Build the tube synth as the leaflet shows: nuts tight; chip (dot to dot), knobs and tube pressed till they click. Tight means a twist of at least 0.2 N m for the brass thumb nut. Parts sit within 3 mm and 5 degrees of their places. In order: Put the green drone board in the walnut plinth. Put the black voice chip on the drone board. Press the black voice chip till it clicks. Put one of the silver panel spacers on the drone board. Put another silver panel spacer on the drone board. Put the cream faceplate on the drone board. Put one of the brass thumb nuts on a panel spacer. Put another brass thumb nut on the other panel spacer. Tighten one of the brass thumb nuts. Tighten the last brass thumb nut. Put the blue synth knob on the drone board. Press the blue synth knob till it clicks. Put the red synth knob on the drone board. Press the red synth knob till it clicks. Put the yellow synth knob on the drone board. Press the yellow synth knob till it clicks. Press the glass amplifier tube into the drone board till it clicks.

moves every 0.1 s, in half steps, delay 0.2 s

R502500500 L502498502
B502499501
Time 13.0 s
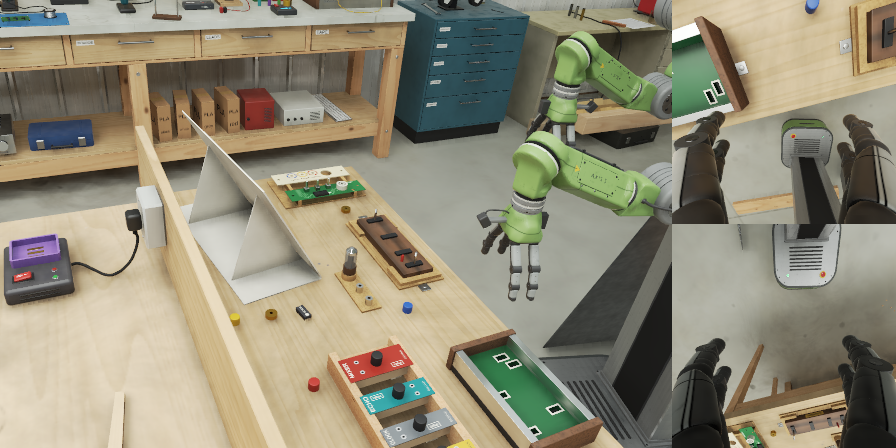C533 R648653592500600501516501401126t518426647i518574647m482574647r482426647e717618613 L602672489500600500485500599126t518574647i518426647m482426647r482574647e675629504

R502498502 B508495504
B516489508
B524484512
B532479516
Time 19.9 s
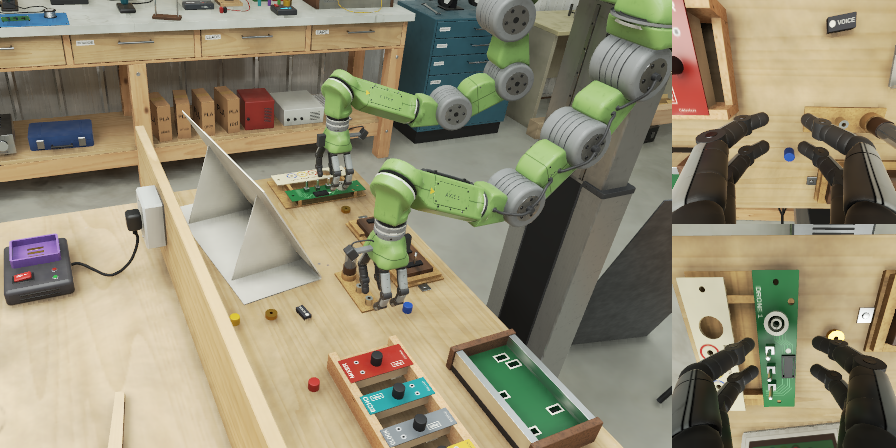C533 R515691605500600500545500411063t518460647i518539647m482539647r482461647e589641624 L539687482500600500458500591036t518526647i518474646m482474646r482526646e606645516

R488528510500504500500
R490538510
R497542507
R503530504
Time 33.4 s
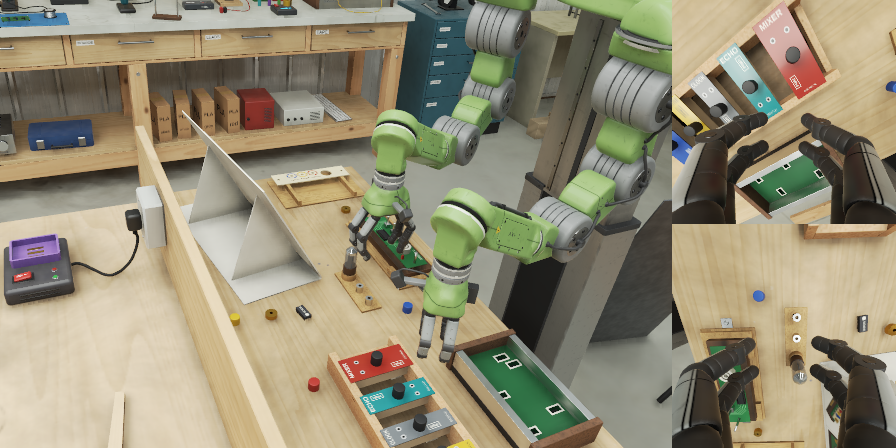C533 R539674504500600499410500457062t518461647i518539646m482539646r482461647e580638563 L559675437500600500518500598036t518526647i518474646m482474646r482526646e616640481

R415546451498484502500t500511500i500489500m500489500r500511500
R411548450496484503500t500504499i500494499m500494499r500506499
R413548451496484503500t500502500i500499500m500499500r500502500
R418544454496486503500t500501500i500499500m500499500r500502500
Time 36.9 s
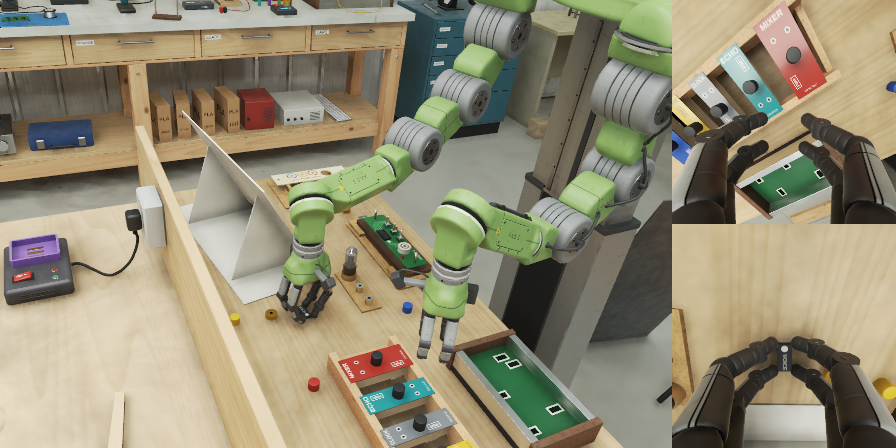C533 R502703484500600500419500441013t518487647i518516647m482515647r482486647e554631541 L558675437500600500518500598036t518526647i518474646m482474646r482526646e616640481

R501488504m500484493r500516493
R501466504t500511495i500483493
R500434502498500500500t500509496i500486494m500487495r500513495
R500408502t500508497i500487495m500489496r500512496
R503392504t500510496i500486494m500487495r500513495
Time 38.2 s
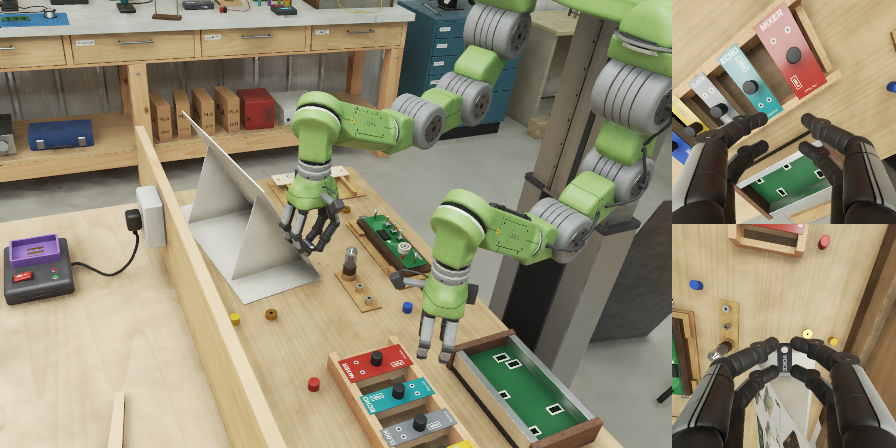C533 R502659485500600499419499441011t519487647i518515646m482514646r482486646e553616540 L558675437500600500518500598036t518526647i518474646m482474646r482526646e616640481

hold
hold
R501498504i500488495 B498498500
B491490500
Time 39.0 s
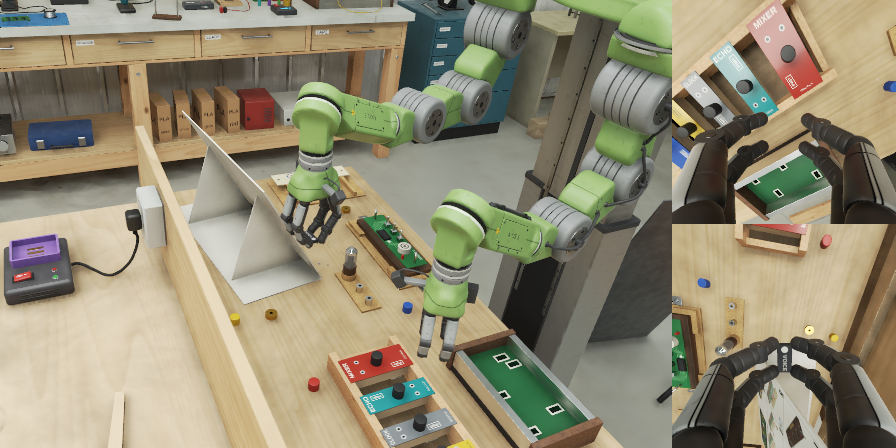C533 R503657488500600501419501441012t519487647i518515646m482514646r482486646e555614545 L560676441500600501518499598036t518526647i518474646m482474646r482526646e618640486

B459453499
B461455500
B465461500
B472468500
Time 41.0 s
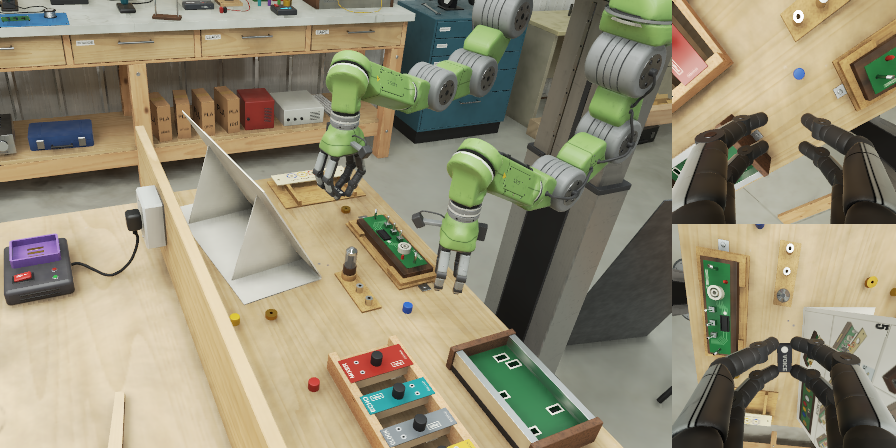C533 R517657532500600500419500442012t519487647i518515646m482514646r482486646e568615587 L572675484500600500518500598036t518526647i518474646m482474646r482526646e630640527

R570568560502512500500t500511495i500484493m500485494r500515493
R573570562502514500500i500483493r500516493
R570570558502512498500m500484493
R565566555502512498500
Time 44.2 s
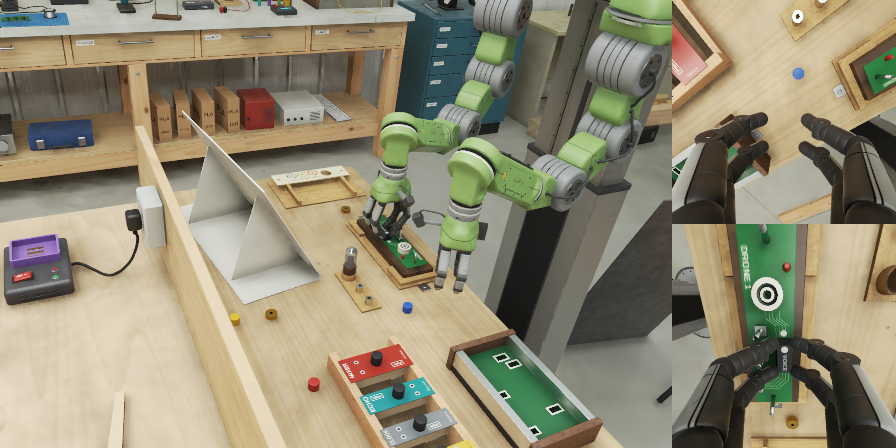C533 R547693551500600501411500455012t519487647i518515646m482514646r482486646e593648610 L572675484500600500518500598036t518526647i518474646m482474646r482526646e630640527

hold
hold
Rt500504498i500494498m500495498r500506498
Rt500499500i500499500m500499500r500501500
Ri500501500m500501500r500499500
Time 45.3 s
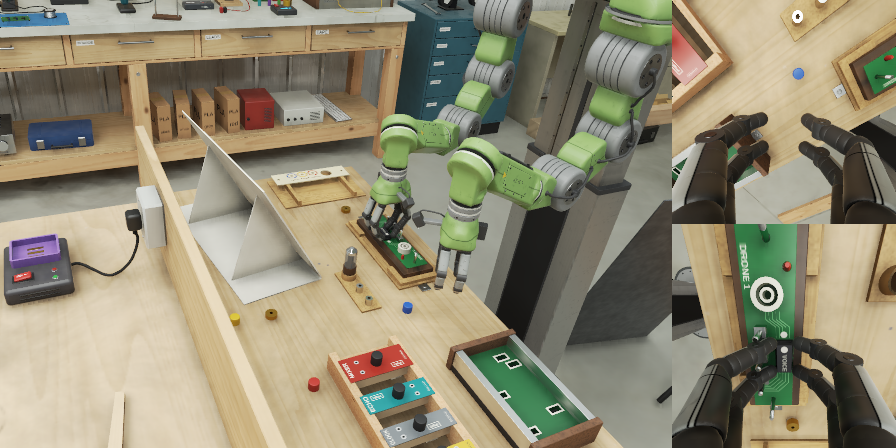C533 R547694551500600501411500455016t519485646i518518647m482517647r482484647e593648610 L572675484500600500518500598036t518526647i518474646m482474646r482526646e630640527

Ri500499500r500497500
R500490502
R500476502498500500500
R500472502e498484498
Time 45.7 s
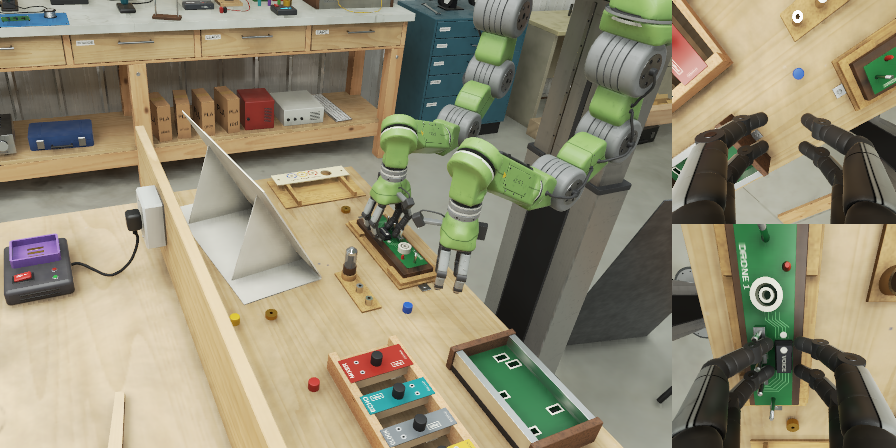C533 R547694551500600501411500455022t518481647i518519646m482519647r482480646e593648610 L572675484500600500518500598036t518526647i518474646m482474646r482526646e630640527

R500484502r500501500
Rt500501500r500502500
R500500502
hold
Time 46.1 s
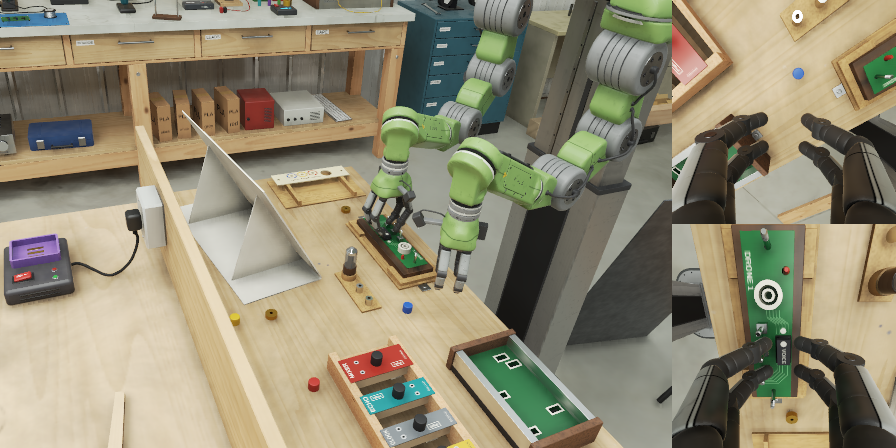C533 R547690551500600500411500455023t518480647i518519647m482519647r482479647e593646610 L572675484500600500518500598036t518526647i518474646m482474646r482526646e630640527

Rt500506500i500495500m500495500r500505500
hold
Rt500506500i500495500m500495500r500505500
Rt500506500i500495500m500495500r500505500
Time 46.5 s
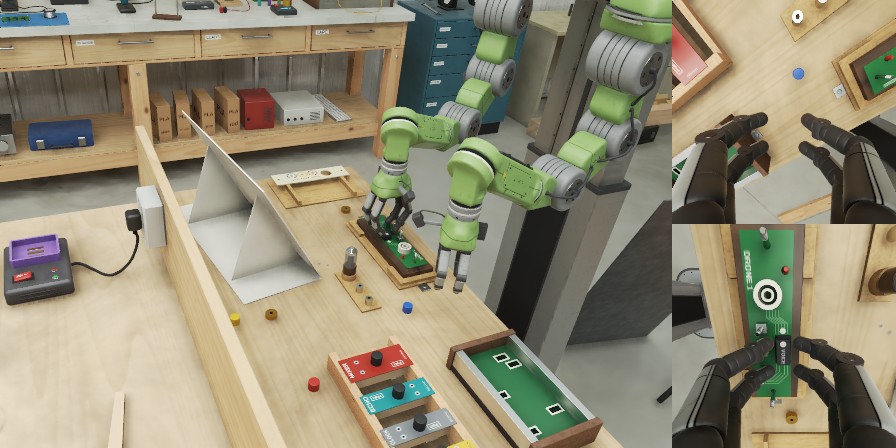C533 R547690551500600500411500455018t518483647i518517647m482517647r482482647e593646610 L572675484500600500518500598036t518526647i518474646m482474646r482526646e630640527

Rt500506500i500495500m500495500r500505500
Rt500506500i500495500m500495500r500505500
Rt500506500i500495500m500495500r500505500
Ri500495500m500495500r500505500
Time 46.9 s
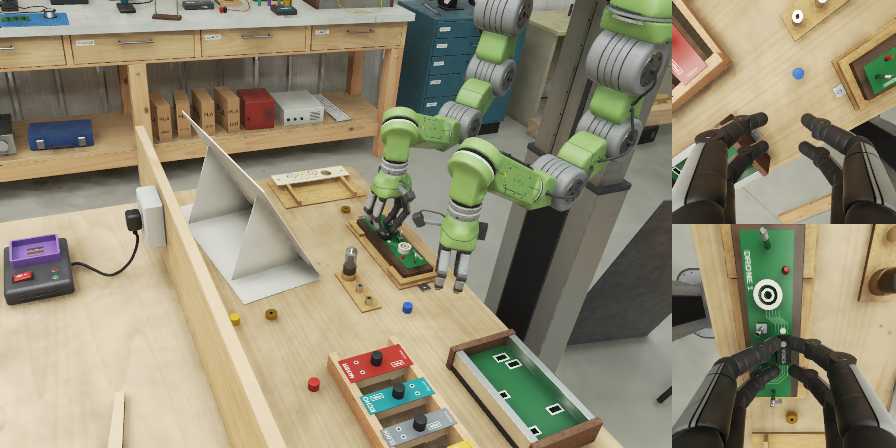C533 R547690551500600500411500455005t518491647i518511647m482512647r482488647e593646610 L572675484500600500518500598036t518526647i518474646m482474646r482526646e630640527

R500502502i500495500m500495500r500505500
R500508502t500503499i500497499m500498499r500502499
R502514502t500511494i500485492m500486493r500514493
R502516502t500505498i500493497m500494498r500505498
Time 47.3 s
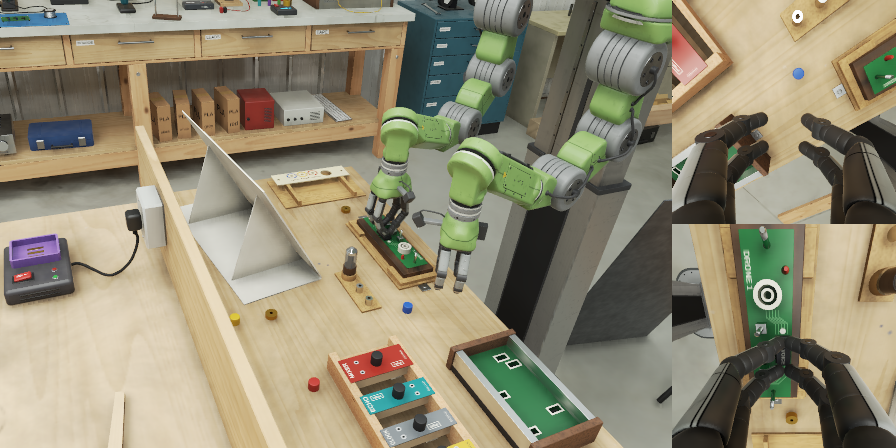C533 R547691551500600500411500455000t518494648i518508648m482507647r482493647e593646610 L572675484500600500518500598036t518526647i518474646m482474646r482526646e630640527

R501522504t500516491i500477487m500479488r500521488
R501526504t500527483i500463474m500464475r500536475
R501528504t500533476i500455463m500457464r500543465
R501528504i500456464m500458465
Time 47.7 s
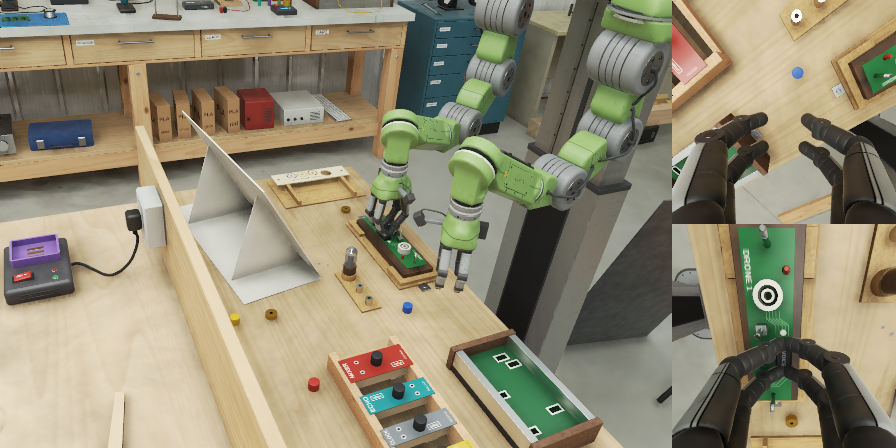C533 R547692550499600499411499455000t518496646i518506646m482505645r482494645e593647610 L573675484500600500518500598036t518526647i518474646m482474646r482526646e630640527

hold
hold
R501502504t501528481i500460470m500462471r500538471 L481508506501510508500t500495500i500504500m500504500r500496500
R501478506t501511492i500479487m500481488r500519488 L461516511506520519500t500496499i500505499m500505499r500495499
R496456511502498500500t500489500i500506499m500507500r500493500e500494498 L440524517512532530500t500498500i500502500m500502500r500498500e499526496
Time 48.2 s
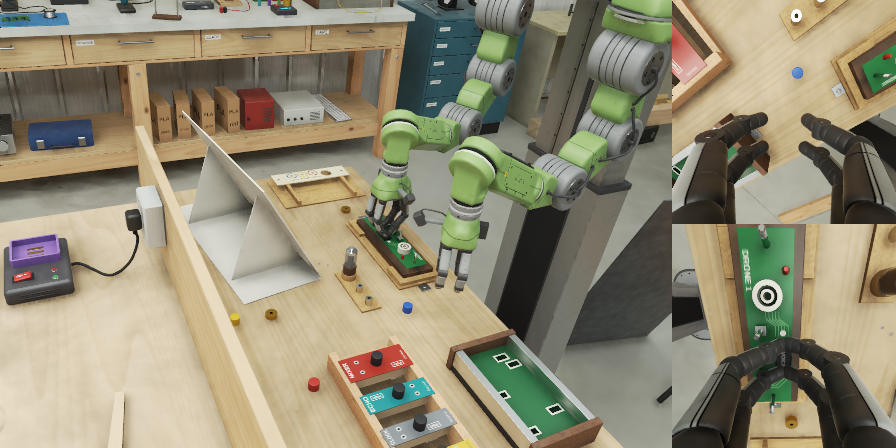C533 R547692550499600499411499455000t518497645i518506646m482504645r482495645e593647610 L572675485499600500519500598036t518526647i518474646m482474646r482526646e629640527

R490444522500494500500t500482501i500516501m500517502r500483502 L427528524515540538500t500498500i500502500m500502500r500498500e499524492
R477456553500486500500 L420534529518546543500t500495499i500506499m500506499r500494499
R461470585500478500500m500513502 L414534530523550547500t500499500i500501500m500501500r500499500
R449482605500472500500 L414536528525548544500
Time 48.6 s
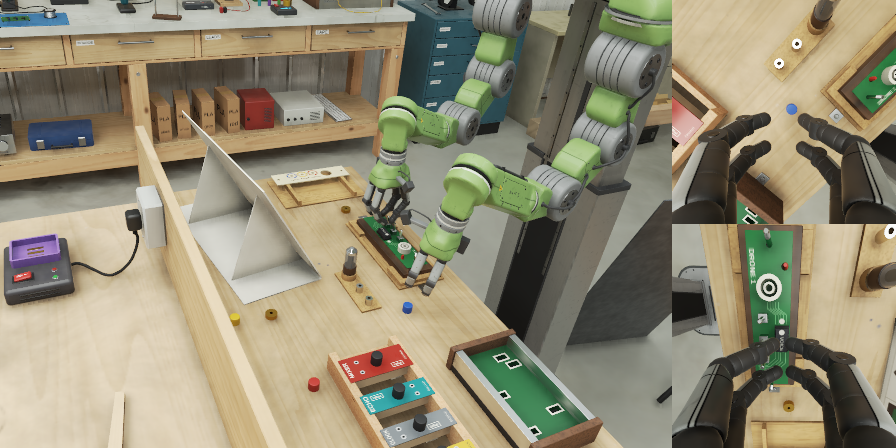C533 R545684553500600499412499452012t518484646i518513645m482513646r482487646e592646610 L558681488479597512542498591028t518522647i518478646m482478646r482522646e629646526

R442486613502470500500t500499500r500498500e502464544 L417534526525544538500i500498501m500498501r500502501e485506483
R440488613502468500500 L434528518522534528500e465496466
R442486613502468500500 L454518513518524521500e468490469
R444486614502468502500 L477510508510514512500
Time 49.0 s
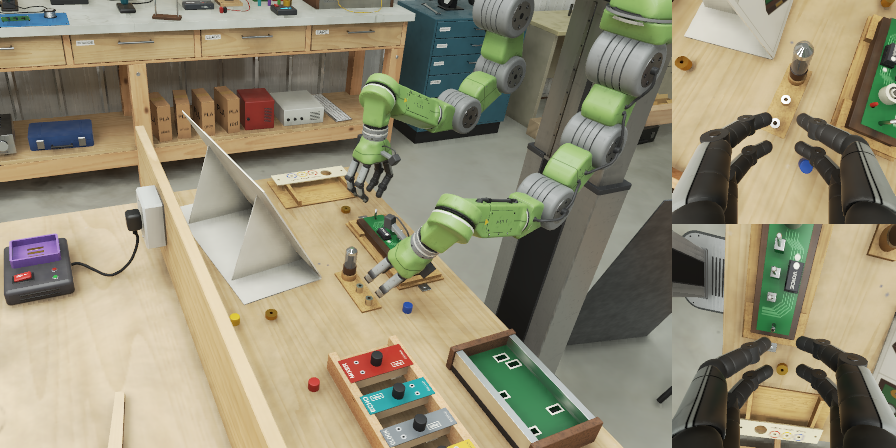C533 R534680575500600499423500436027t518478646i518521647m482522647r482478647e593641619 L540688495462584538570499572026t518521647i518479646m482479646r482521646e624648521

R445484616502470502500
R446486614502470502500
R447486608502472502500
R455488586502476502500
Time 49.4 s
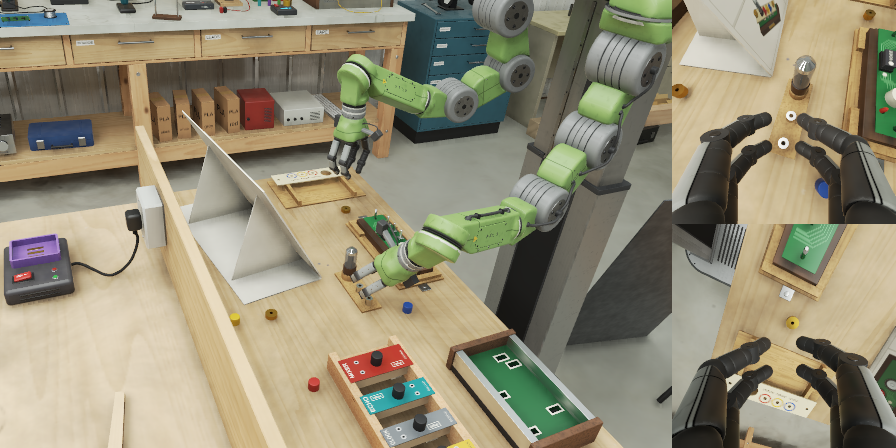C533 R522677598500600499439500420027t518478646i518522647m482522647r482478647e591636626 L535690496460579547576500565027t518521647i518478647m482478647r482522647e619647516

R469492561502482502500
R484496534
hold
R502498502500500500500 L502498500
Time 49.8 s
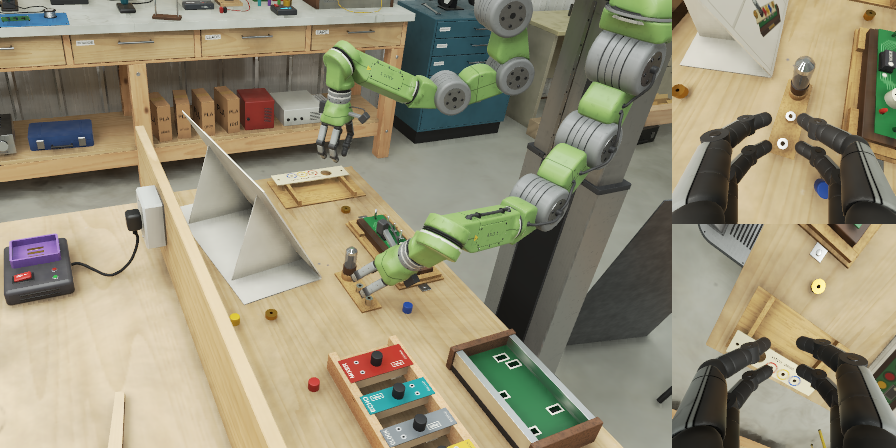C533 R514676613500600500452500412027t518478646i518522647m482522647r482478647e587633630 L535690496460579547576500565027t518521647i518478647m482478647r482522647e619647517

hold
hold
hold
hold
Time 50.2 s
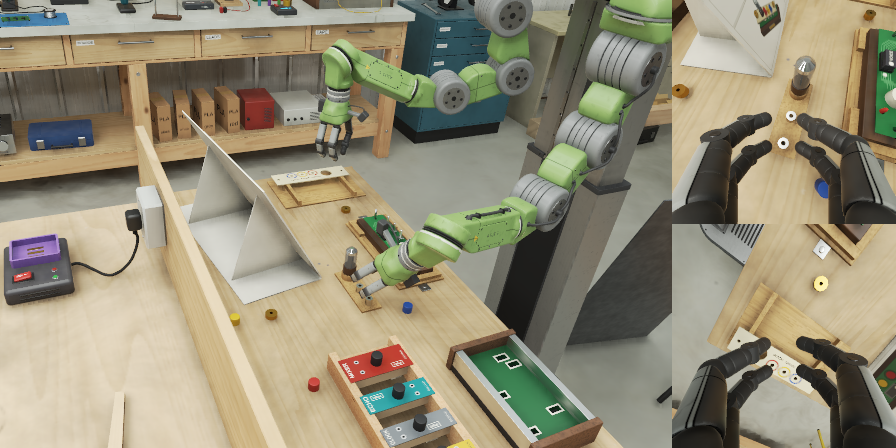C533 R514675614500600500453500412027t518478646i518522647m482522647r482478647e587633630 L535690496460579547576500565027t518521647i518478647m482478647r482522647e619647517

L500500502
L498500502
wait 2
L502498500
hold
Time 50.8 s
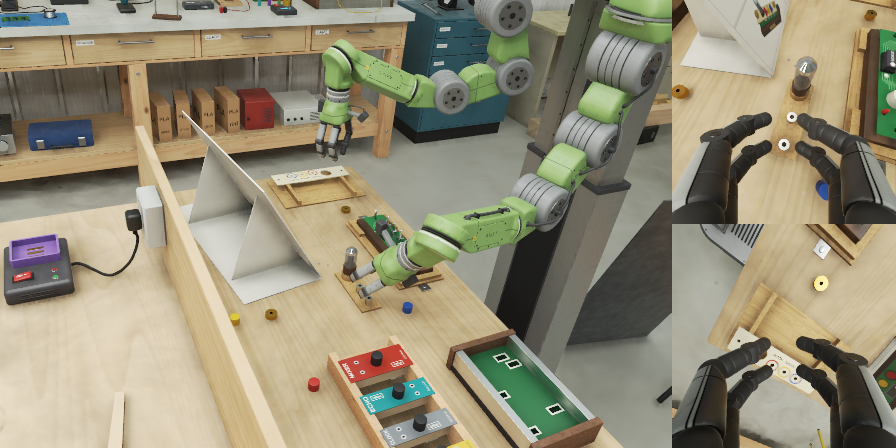C533 R514675614500600500453500412027t518478646i518522647m482522647r482478647e587633630 L535690496460579547576500565027t518521647i518478647m482478647r482522647e619647516

L500506502
L499522506
L500536508
L501540506
L500530502
hold
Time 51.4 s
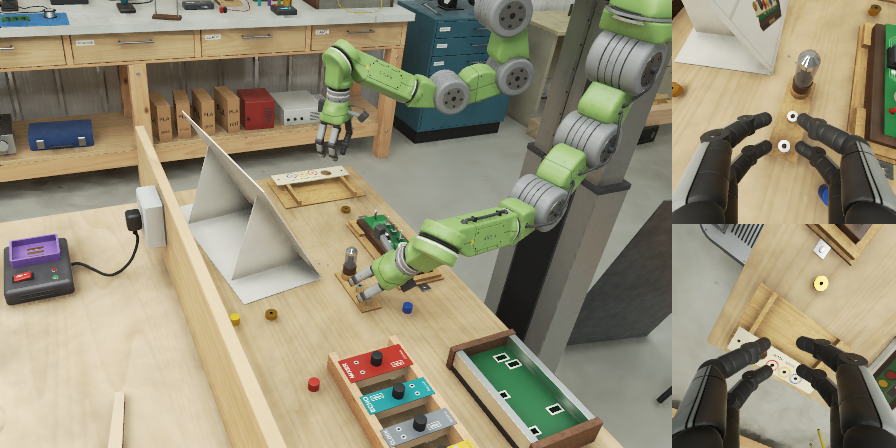C533 R514675614500600500453500412027t518478646i518522647m482522647r482478647e587633630 L534694497460579547576500565027t518521647i518478647m482478647r482522647e619648517

hold
hold
hold
L502500502t500497500i500503500m500503500r500497500
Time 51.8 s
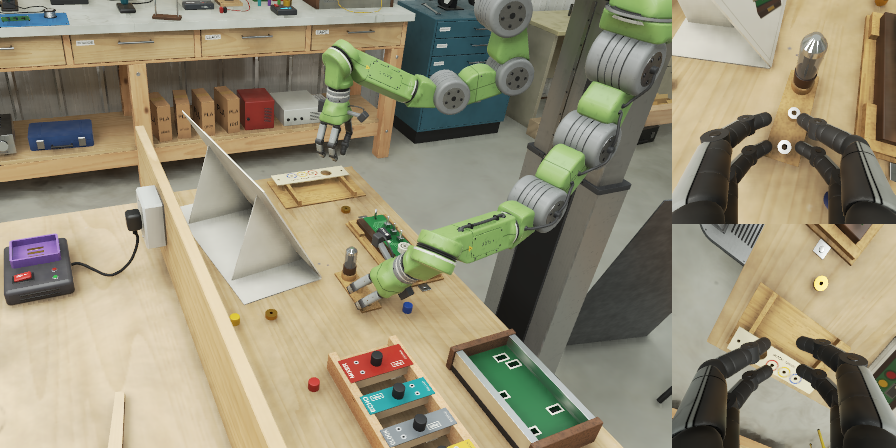C533 R514675614500600500453500412027t518478646i518522647m482522647r482478647e587633630 L534698497460579547576500565027t518521647i518478647m482479647r482521647e619648517

Lt500495500i500505500m500505500r500495500
Lt500495500i500505500m500505500r500495500
Lt500495500i500505500m500505500r500495500
Lt500495500i500505500m500505500r500495500
Lt500495500i500505500m500505500r500495500
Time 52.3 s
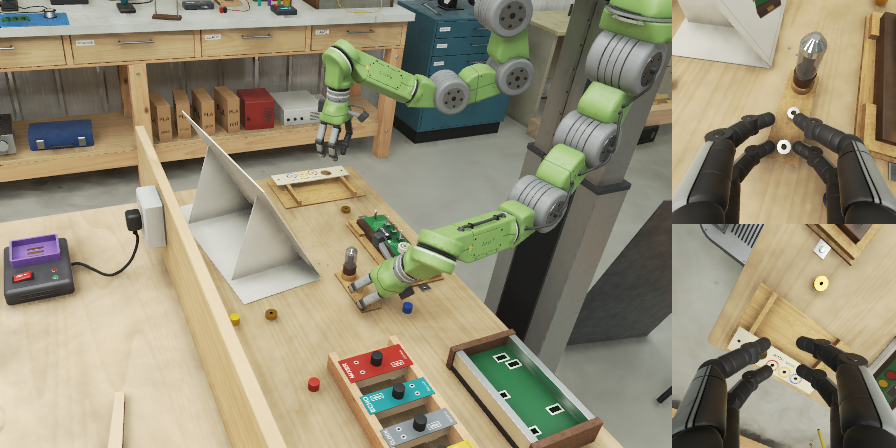C533 R514675614500600500453500412027t518478646i518522647m482522647r482478647e587633630 L534698497460579547576500565018t518517647i518483647m482483647r482518647e619648517

Lt500495500i500505500m500505500r500494500
Lt500495500i500505500m500503500r500497500
Lt500495500i500505500m500501499r500499499
Lt500495500i500506500
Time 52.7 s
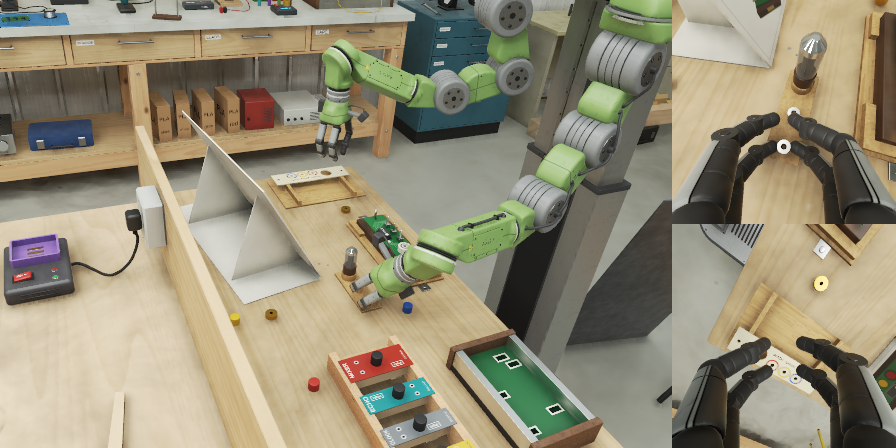C533 R514675614500600500453500412027t518478646i518522647m482522647r482478647e587633630 L534698497460579547576500565006t518510647i518488647m482486647r482514647e619648517

L502498502t500496500i500506500
L502490502t500498499i500504498m500507498r500493498
L502482502t500495497i500509495m500512496r500488496
L505472503500502500500t500498498i500504497m500507498r500493498
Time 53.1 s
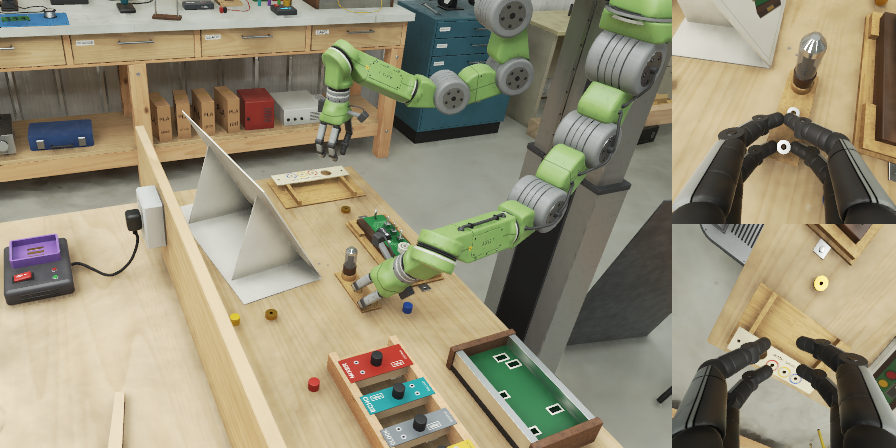C533 R514675614500600500453500412027t518478646i518522647m482522647r482478647e587633630 L534698497460579547576500565000t518506647i518493648m482486647r482515647e619648517

L510466512500506500500i500503498
L532464543500518500500
L554464573500530500500
L570464593500540500500
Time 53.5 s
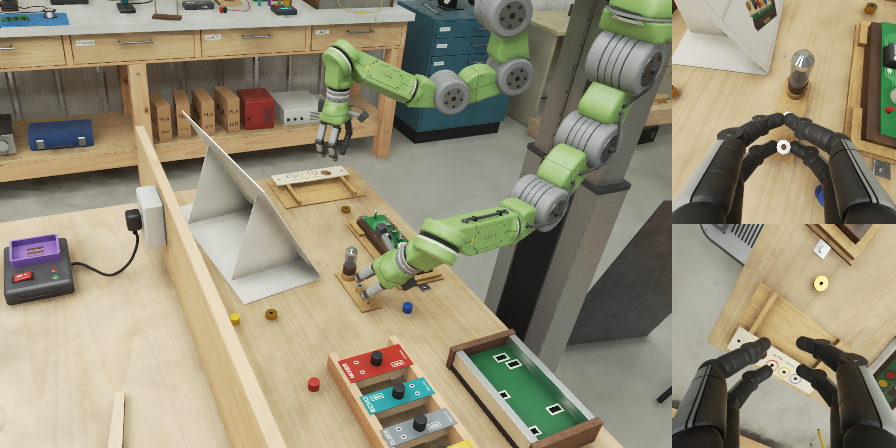C533 R514675614500600500453500412027t518478646i518522647m482522647r482478647e587633630 L536693499461579548578500563000t518506646i518493646m482487647r482514647e620648518

L575464598502542500500
L576464600502544500500
L573466594502542500500
L557472575502534498500
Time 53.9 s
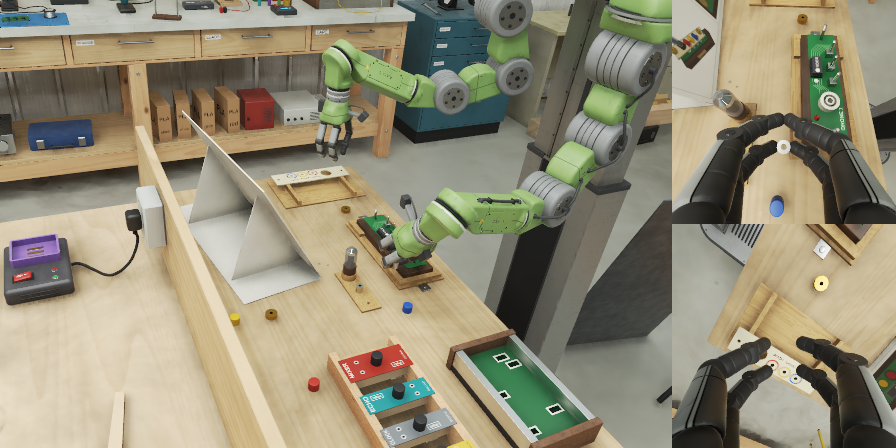C533 R514675614500600500453500412027t518478646i518522647m482522647r482478647e587633630 L551685518475579555591501540000t518506646i518493646m482487647r482514647e627650526

L541480555504526497500
L524490530
hold
L502500502502502500500
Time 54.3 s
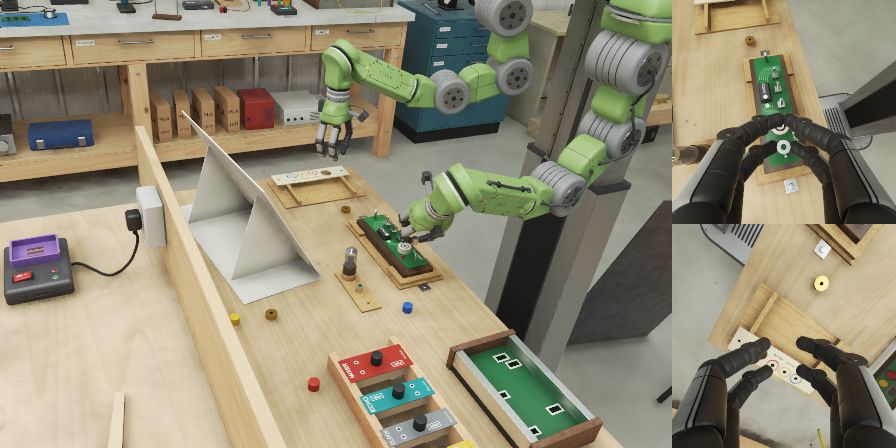C533 R514675614500600500453500412027t518478646i518522647m482522647r482478647e587633630 L562680532487579560598501520000t518506646i518493646m482487647r482514647e634647533

hold
Le498480498
L502498500
L504504489
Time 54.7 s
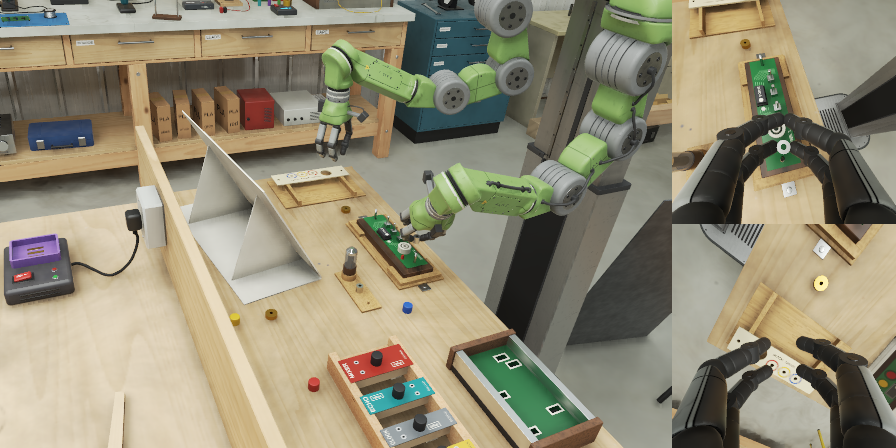C533 R514675614500600500453500412027t518478646i518522647m482522647r482478647e587633630 L562680533488579561598500519000t518506646i518493646m482487647r482514647e634647534

L505512475
L503516475
L504518487
L503520495
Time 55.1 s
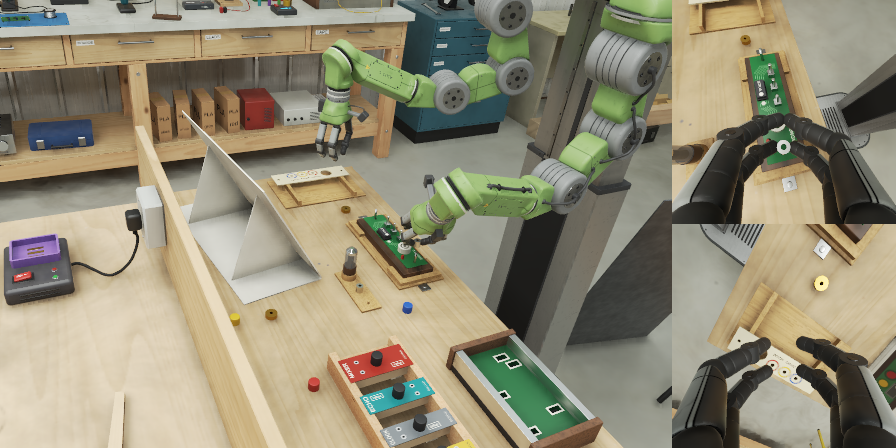C533 R514675615500600500453500412027t518478646i518522647m482522647r482478647e587633630 L562681530488579561598500519000t518506646i518493646m482487647r482514647e634646533

L502518500
L502516502
L502516502
L502512502
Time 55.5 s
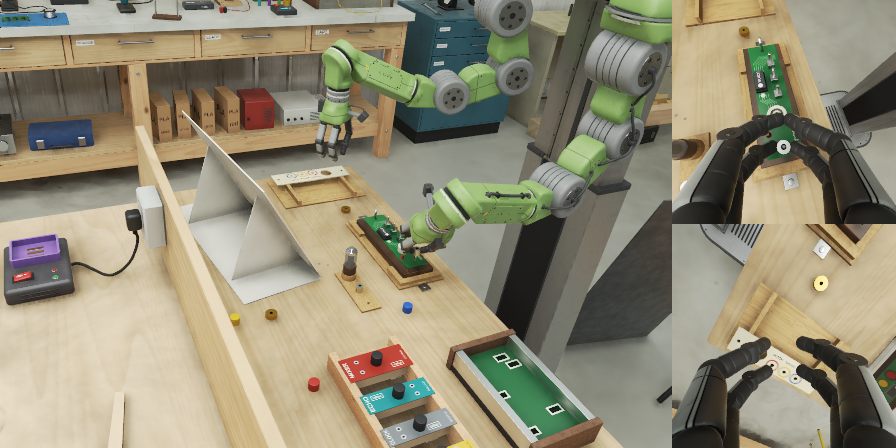C533 R514675614500600500453500412027t518478646i518522647m482522647r482478647e587633630 L563686528488579561598500519000t518506646i518493646m482487647r482514647e634647532

hold
hold
hold
hold
hold
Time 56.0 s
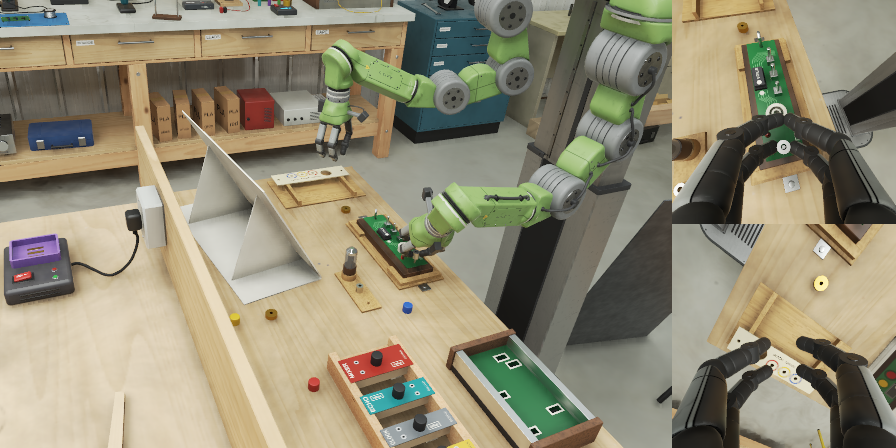C533 R514675614500600500453500412027t518478646i518522647m482522647r482478647e587633630 L563688528488579561598500519000t518506646i518493646m482487647r482514647e634649532

L502498500
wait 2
L502506502
L502514502
L502516500
L502514500
L502508500
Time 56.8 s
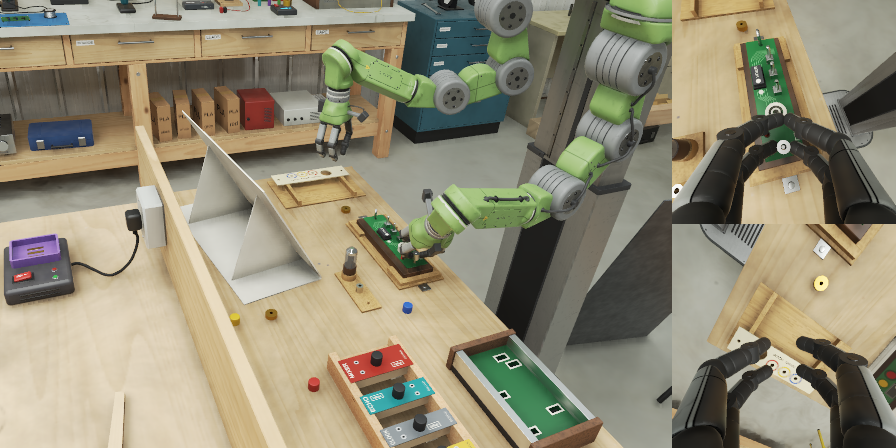C533 R514675614500600500453500412027t518478646i518522647m482522647r482478647e587633630 L563689528488579561598500519000t518506646i518493646m482487647r482514647e634649533

hold
hold
L502500502
hold
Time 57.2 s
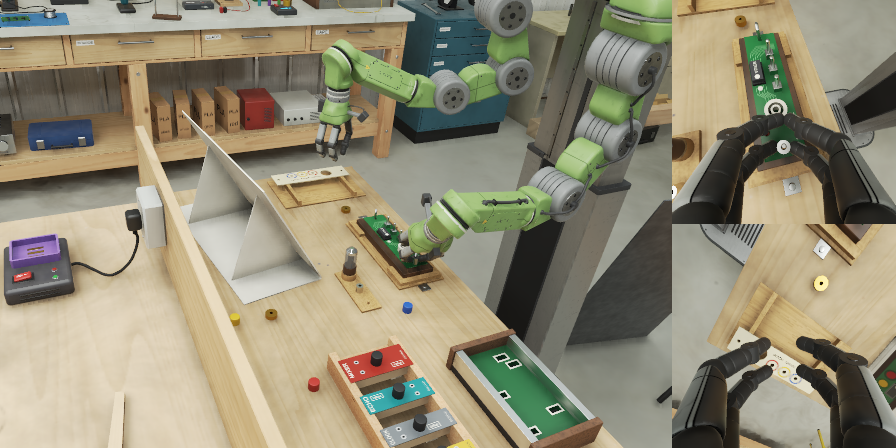C533 R514675614500600500453500412027t518478646i518522647m482522647r482478647e587633630 L563691528488579561598500519000t518506646i518493646m482487647r482514647e634650532

Lt500502500i500499500m500503499r500497499
Lt500510500i500491500m500497499r500503499
Lt500514501i500486501m500493500r500507500
Lt500513501m500492500r500508500
Lt500507500m500492500r500507500
Lm500494501r500506501
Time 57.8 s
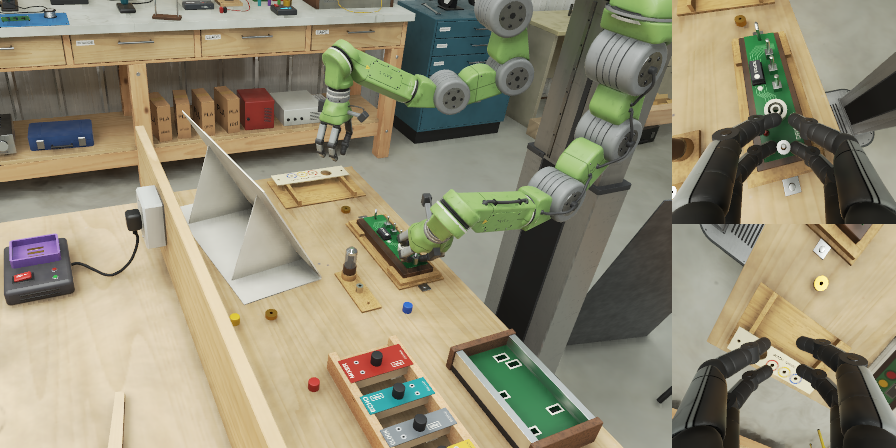C533 R514675614500600500453500412027t518478646i518522647m482522647r482478647e587633630 L563692528488579561598500519011t518514646i518487646m482484646r482516646e634650533

hold
L502496500m500498500
L502478500r500502500
L500460500500504500500m500501500r500499500
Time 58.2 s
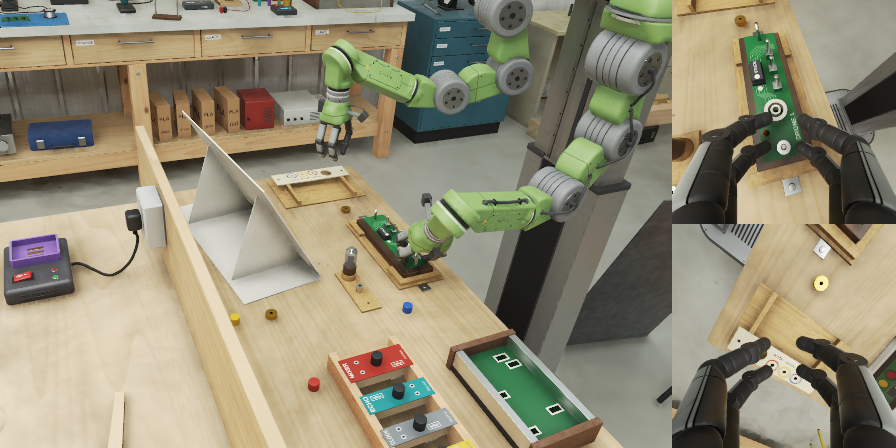C533 R514675614500600500453500412027t518478646i518522647m482522647r482478647e587633630 L563691528488579561598500519026t518521646i518479647m482478646r482522646e634650533

L493460493498520500500
L486474488498540500500m500502500
L474488482496558501500r500499500
L470500479496568501500r500499500
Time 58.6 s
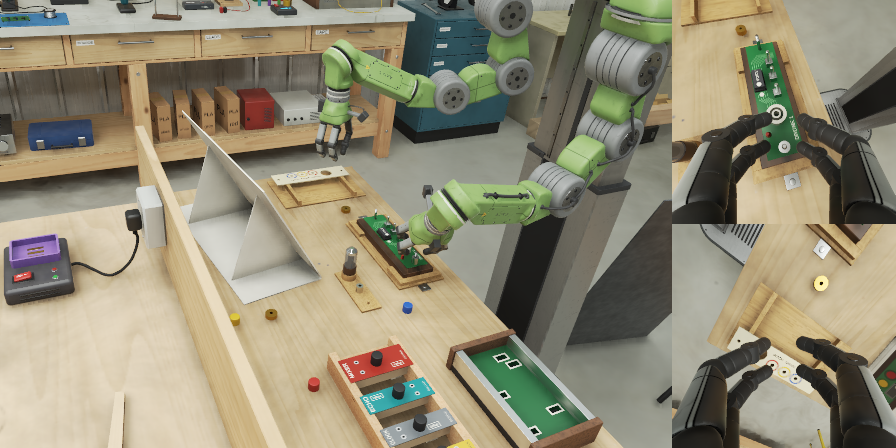C533 R514675614500600500453500412027t518478646i518522647m482522647r482478647e587633630 L562686528492579561599500513026t518521646i518479647m482477647r482523647e632646531

L469504477496578501500
L469506477496584501500
L467504478494588501500
L467504478494588503500
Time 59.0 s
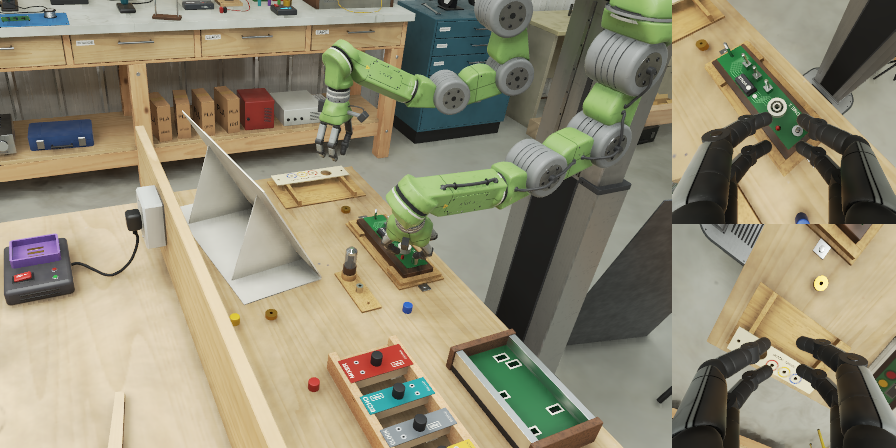C533 R514675614500600500453500412027t518478646i518522647m482522647r482478647e587633630 L557685523520580557594501466026t518521646i518479647m482478647r482522647e613629524

L469504477495588505500
L470506479495588505500
L470508479495590507500
L472508479497590507500
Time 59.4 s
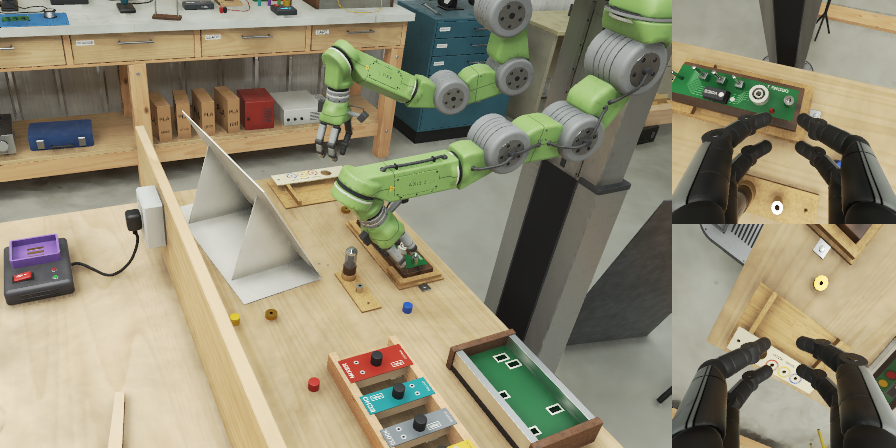C533 R514675614500600500453500412027t518478646i518522647m482522647r482478647e587633630 L550686517548581532555501417026t518521646i518479647m482478647r482522647e591618523

L474508479499588506500e483522538
L473508477499588506500
L473510477499590506500e515542538
L475510476501590506500e529550535
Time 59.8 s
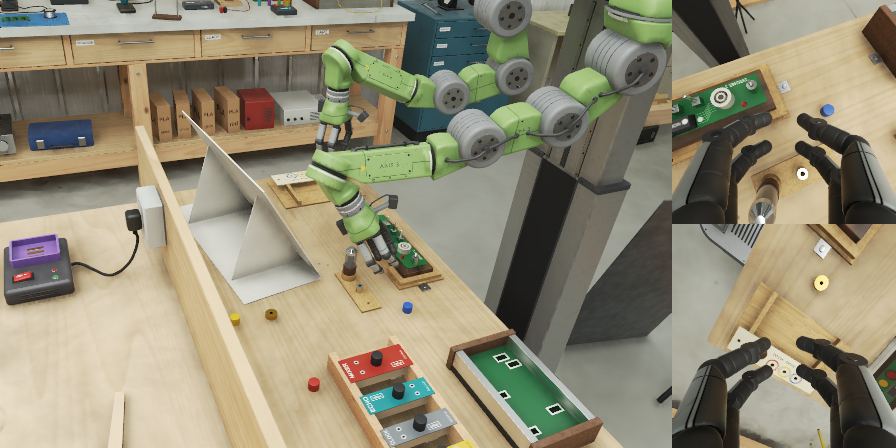C533 R514675614500600500453500412027t518478646i518522647m482522647r482478647e587633630 L543687512555583498494501400026t518521646i518479647m482478647r482522647e583620530

L477508476501588506500
L479510477501586506500
L484508479501574504500
L489508484501556504500
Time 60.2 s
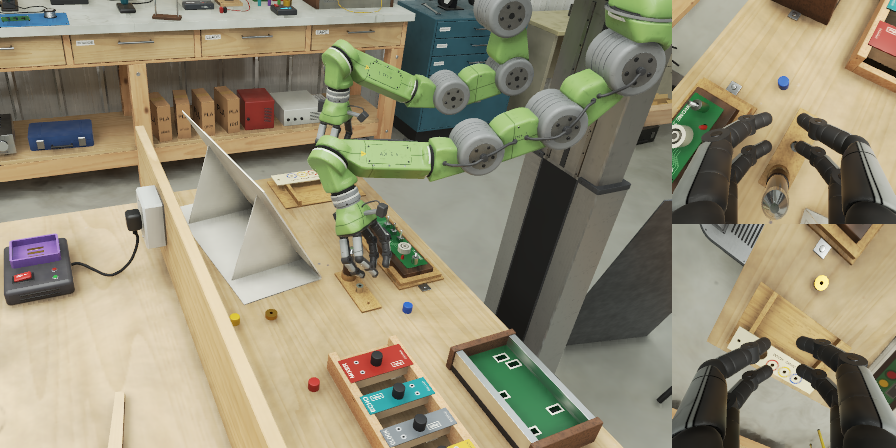C533 R514676615500600500453500412027t518478646i518522647m482522647r482478647e587633630 L536689506540585467435502424026t518521646i518479647m482478647r482522647e588629537

L494504489501534504500
L499502496498514502500
hold
hold
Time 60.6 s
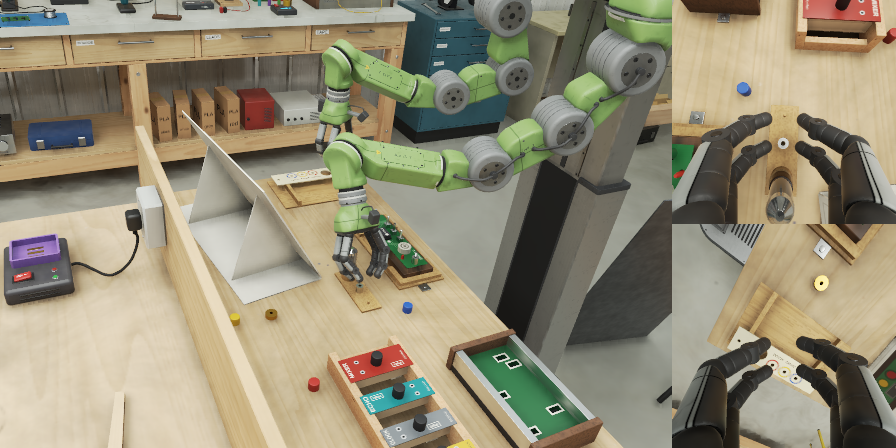C533 R514675615500600500453500412027t518478646i518522647m482522647r482478647e587633630 L532690502522587455410501456026t518521646i518479647m482478647r482522647e595639539

L504502499
L504516499
L506532499
L506540499
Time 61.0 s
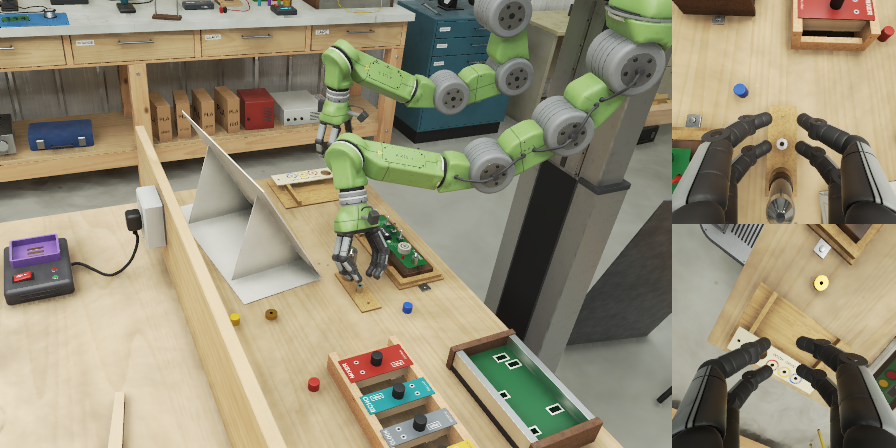C533 R514675615500600500453500412027t518478646i518522647m482522647r482478647e587633630 L532690502521586454409500458026t518521646i518479647m482478647r482522647e596639539

L506538499
L504522499
hold
L504500501
